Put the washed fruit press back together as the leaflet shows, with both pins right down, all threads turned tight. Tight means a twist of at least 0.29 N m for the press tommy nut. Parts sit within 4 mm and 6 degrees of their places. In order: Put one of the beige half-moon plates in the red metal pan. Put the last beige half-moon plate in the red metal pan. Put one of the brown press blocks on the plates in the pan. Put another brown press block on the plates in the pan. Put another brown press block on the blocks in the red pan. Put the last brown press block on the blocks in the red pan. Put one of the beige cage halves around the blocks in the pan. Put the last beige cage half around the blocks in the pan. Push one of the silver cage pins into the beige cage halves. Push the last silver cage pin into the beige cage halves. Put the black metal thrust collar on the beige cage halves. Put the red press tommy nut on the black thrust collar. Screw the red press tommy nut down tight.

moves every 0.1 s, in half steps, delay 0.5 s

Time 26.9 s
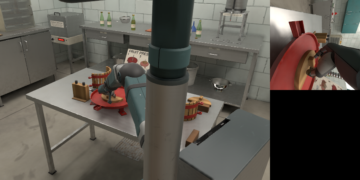C526 R465653552532572562412498547032t515514624i515579626m507543573e501573435

R497458488
R500450480
R526448481497504501500
R556454485495510502500
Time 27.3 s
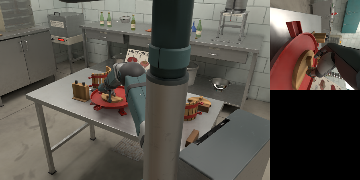C526 R465651552532572562412498547032t515514624i515579626m507543574e502572434

R583468494495514502500
R600484501494518504500
R607494509494520504500
R609496510496520505500
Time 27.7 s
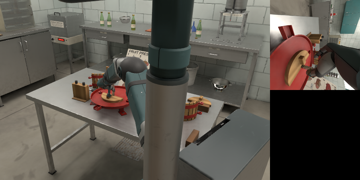C526 R465641549531572562412498547032t515514624i515579626m507543574e502566431

R611498511496522505500
R611500511496522505500
R610502512496522505500
R609500510494520504500
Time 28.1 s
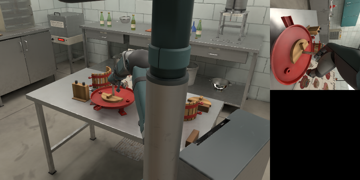C526 R484636548537575555418498557032t515514624i515579626m507543574e509559427

R609500510496520505500
R611500511496522505500
R611500511496522505500
R610500508496520505500
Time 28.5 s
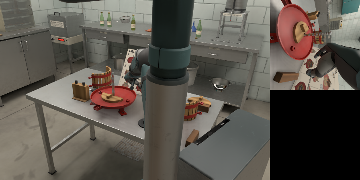C526 R508635550542578546429497570032t515514624i515579626m507543574e518557427

R610500504498520506500
R611500500498522506500
R612500494498522506500
R610500486498520506500
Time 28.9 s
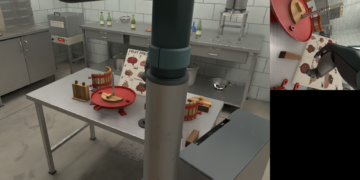C526 R532636552545582536441497581032t515514624i515579626m507543574e526559429

R607500479498520506500
R606500472498520506500
R605500464498520506500
R604500460498520506500
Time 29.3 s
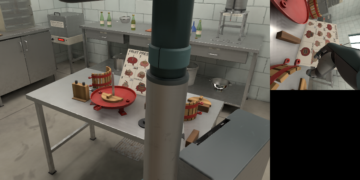C526 R555636552547584526455497589032t515514624i515579626m507543574e534561431

R601500457498522506500
R599500451498522506500
R598500449498520504500
R598500449498520504500
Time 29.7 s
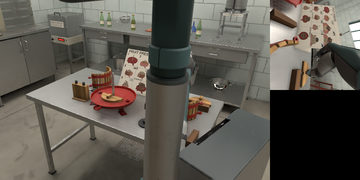C526 R579636546547587517470497595032t515514624i515579626m507543574e543562430

R599500451499522506500
R599498451499522506500
R600500449498522506500
R600500449498522504500
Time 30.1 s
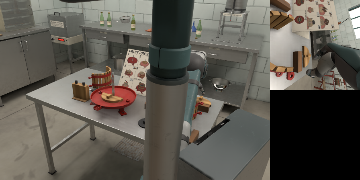C526 R600636536545589508486498599032t515514624i515579626m507543574e551561426

R599500451500520504500
R600500449500522504500
R598504449499522506500
R597506450500520504500
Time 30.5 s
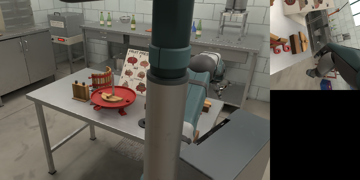C526 R621636525542591500503498600032t515514624i515579626m507543574e559561423

R589510455500518504500
R576516459500516504500
R557524470499510502500
R537528481500506500500
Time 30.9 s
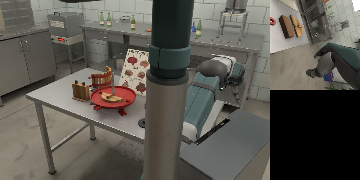C526 R642637514537593494519499598032t515514624i515579626m507543574e568565420

R517518490
hold
R501500498
hold
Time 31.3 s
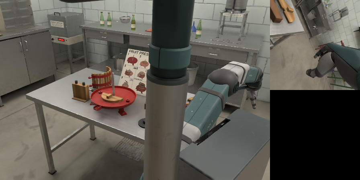C526 R660640505532594489532500595032t515514624i515579626m507543574e577572419

hold
B505500499
B513500498
B522500496
B530500495
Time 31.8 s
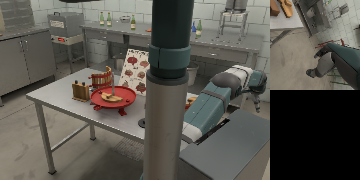C526 R663643503532594488534500594032t515514624i515579626m507543574e579575419

B538500494
B545500492
B552499491
B558499490
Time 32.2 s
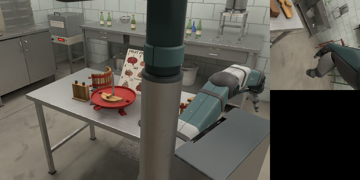C526 R661643505532594488534500594032t515514624i515579626m507543574e578575420

B562499491
B565500491
B568499490
B569499488
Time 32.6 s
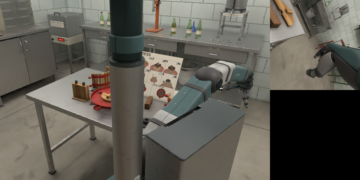C526 R653643515532594487536500593032t515514624i515579626m507543574e568575431

B568499489
B567499491
B565499490
B561500491
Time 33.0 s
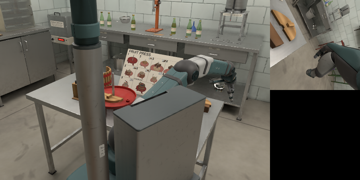C526 R639643533532594487538500592032t515514624i515579626m507543574e553575450

B556500492
B550500491
B544500491
B536500494
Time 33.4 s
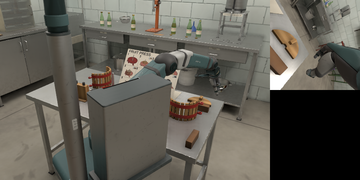C526 R625643551531594485542500591032t515514624i515579626m507543574e536575472

B528500495
B519500496
B511500498
hold
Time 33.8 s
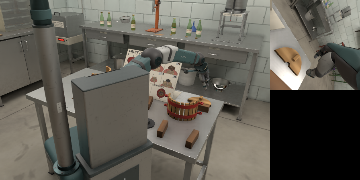C526 R614643567531594484544500590032t515514624i515579626m507543574e522575491

hold
hold
hold
hold
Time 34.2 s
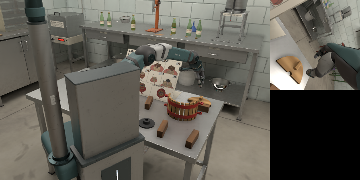C526 R609643574531594484545500589032t515514624i515579626m507543574e515575501

hold
R502518496
R504538495500502500500
R508550492
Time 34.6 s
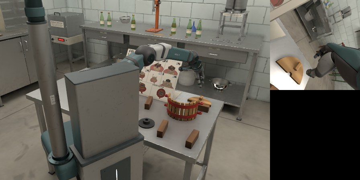C526 R609643574531594484545500589032t515514624i515579626m507543574e515575501

R508550492500502500500
R505538493
R502524496
R501514498
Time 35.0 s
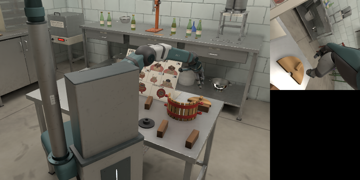C526 R609646574531594484546500589032t515514624i515579626m507543574e515575501

R501508498
hold
hold
hold
